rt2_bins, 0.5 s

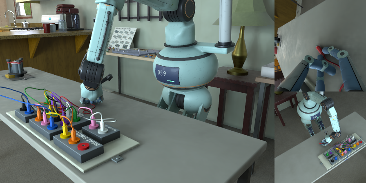R 401 -147 731, -39 -66 -64, 32 56 -76, 24, tips 0 28 102, 14 8 146, -13 8 147. Base. Camera 977 729 1068, -67 -68 -28, -71 70 -1

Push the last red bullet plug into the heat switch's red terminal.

0 129 129 125 128 128 128 224 128 128 128 120 126 127 135 126 126 128 128 128
